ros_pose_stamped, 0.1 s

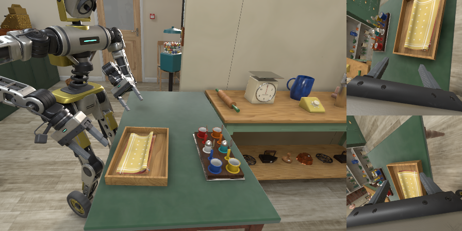R 478 -365 149, 57 28 -77, -70 -33 -64, 81. L 369 -14 152, 72 -7 -69, -67 -32 -67, 81. Base. Camera 914 -700 543, -38 80 -46, 89 45 4
right_pose: {position: {x: 0.4782, y: -0.3653, z: 0.1492}, orientation: {x: -0.795, y: 0.504, z: -0.179, w: 0.287}}
right_gripper: {position: 0.0807}
left_pose: {position: {x: 0.3686, y: -0.0140, z: 0.1523}, orientation: {x: -0.739, y: 0.548, z: -0.337, w: 0.201}}
left_gripper: {position: 0.0805}
base: {forward: 0.0000, left: 0.0000, turn_left: 0.000}

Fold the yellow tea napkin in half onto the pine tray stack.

right_pose: {position: {x: 0.4663, y: -0.3794, z: 0.1649}, orientation: {x: -0.790, y: 0.495, z: -0.193, w: 0.306}}
right_gripper: {position: 0.0872}
left_pose: {position: {x: 0.3612, y: 0.0086, z: 0.1703}, orientation: {x: -0.731, y: 0.541, z: -0.349, w: 0.225}}
left_gripper: {position: 0.0875}
base: {forward: -0.0003, left: 0.0000, turn_left: 0.000}
